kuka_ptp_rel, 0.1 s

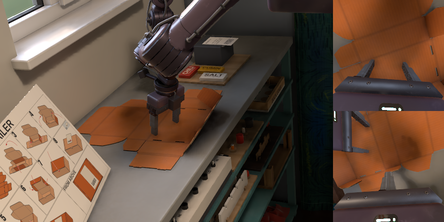R joints 76 16 -108 59 -57 7 50, 553 -81 82, -1 18 -98, 100 -9 -3, 0. L joints 45 21 -76 73 -54 -41 104, 489 52 16, 21 -6 -98, -27 -96 0, 80. Torso joints 946. Base. Camera -320 1284 774, 49 -76 -44, -87 -48 -14

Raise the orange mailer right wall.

R: PTP_REL {A1 -0.20, A2 1.72, A3 0.93, A4 1.96, A5 -0.92, A6 -2.07, A7 3.82}
L: GRIP(79.2)
